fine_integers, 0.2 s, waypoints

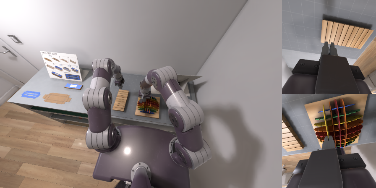R 429 42 127, 0 0 -100, -1 -100 0, 1. L 535 287 136, 1 1 -100, -100 1 -1, 8. Base. Camera 13 12 866, 54 8 -84, 15 -99 0
42898,4227,12702,31371,-194,-3,129,53537,28664,13571,-22058,22215,52,817,0,0,0

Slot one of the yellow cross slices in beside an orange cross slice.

42921,4216,11711,31384,-193,31,0,53541,28683,13561,-22053,22210,70,908,0,-23,0
